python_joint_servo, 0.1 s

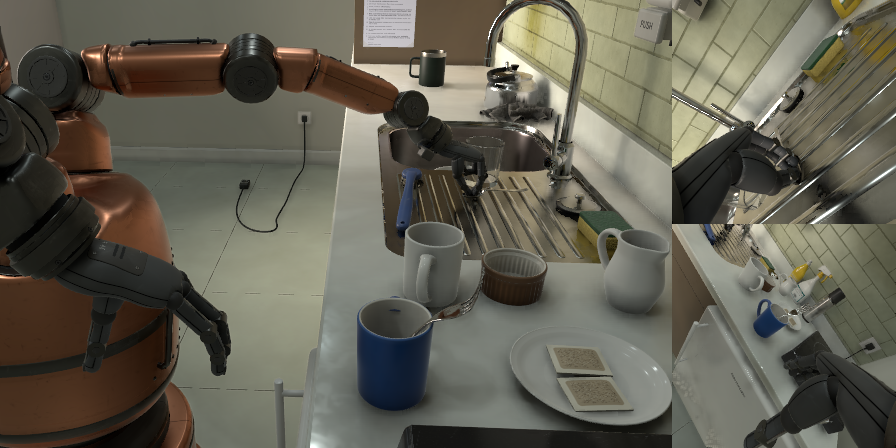R joints 23 0 -47 118 47 40 -108, 243 -511 143, 0 0 -100, 100 0 0, 81, tips 13 -10 103, 18 89 104, 3 90 105, -11 90 102. L joints -10 84 -39 34 39 20 -22, 779 127 4, 20 -2 -98, -98 7 -20, 0, tips 13 -34 104, 20 -46 105, 6 -47 105, -8 -34 55. Torso joints 134. Camera 320 -923 446, 16 89 -42, 99 -17 1
right.servo_j([0.404, -0.004, -0.817, 2.067, 0.815, 0.700, -1.880])
right.gripper.move(0.081)
right.move_thumb(0.013, -0.010, 0.103)
right.move_index(0.018, 0.089, 0.104)
right.move_middle(0.003, 0.090, 0.105)
right.move_ring(-0.011, 0.090, 0.102)
left.servo_j([-0.181, 1.458, -0.682, 0.602, 0.678, 0.350, -0.390])
left.gripper.move(0.000)
left.move_thumb(0.013, -0.034, 0.104)
left.move_index(0.020, -0.046, 0.105)
left.move_middle(0.006, -0.047, 0.105)
left.move_ring(-0.008, -0.034, 0.055)
torso.move(0.134)

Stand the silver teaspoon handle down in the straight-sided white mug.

right.servo_j([0.404, -0.005, -0.816, 2.067, 0.814, 0.700, -1.878])
left.servo_j([-0.183, 1.445, -0.651, 0.633, 0.681, 0.331, -0.430])
left.gripper.move(0.006)
left.move_thumb(0.012, -0.029, 0.105)
left.move_index(0.020, -0.046, 0.106)
left.move_middle(0.005, -0.047, 0.106)
left.move_ring(-0.009, -0.034, 0.056)
